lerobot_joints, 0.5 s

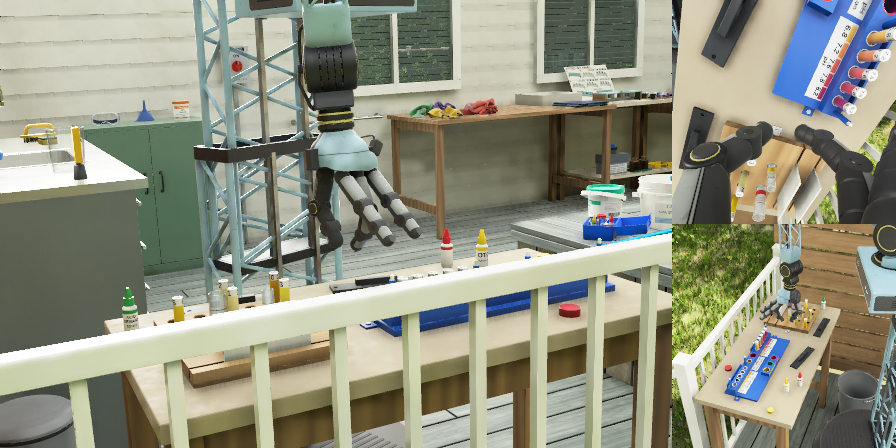R joints 40 65 3 122 3 -9 -42, 451 -277 137, 7 0 -100, 100 0 7, 25, tips 0 -25 176, 30 124 157, 0 23 178, -30 124 158. Torso joints 880. Camera 1372 -1141 432, -72 66 -21, 68 73 -5
{"j1.pos": 39.8, "j2.pos": 64.6, "j3.pos": 3.2, "j4.pos": 121.5, "j5.pos": 3.1, "j6.pos": -9.2, "j7.pos": -41.7, "grip.pos": 17, "thumb_x.pos": 0.0, "thumb_y.pos": -25.3, "thumb_z.pos": 175.8, "index_x.pos": 30.3, "index_y.pos": 124.5, "index_z.pos": 157.2, "middle_x.pos": 0.0, "middle_y.pos": 23.1, "middle_z.pos": 178.1, "ring_x.pos": -30.3, "ring_y.pos": 124.1, "ring_z.pos": 157.6, "t1.pos": 880.0}

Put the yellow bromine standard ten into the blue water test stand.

{"j1.pos": 54.0, "j2.pos": 67.4, "j3.pos": 1.7, "j4.pos": 121.0, "j5.pos": -10.9, "j6.pos": -10.6, "j7.pos": -50.6, "grip.pos": 17, "thumb_x.pos": 0.0, "thumb_y.pos": -25.9, "thumb_z.pos": 175.7, "index_x.pos": 30.3, "index_y.pos": 125.6, "index_z.pos": 156.1, "middle_x.pos": 0.0, "middle_y.pos": 23.3, "middle_z.pos": 178.0, "ring_x.pos": -30.3, "ring_y.pos": 125.5, "ring_z.pos": 156.2, "t1.pos": 879.8}
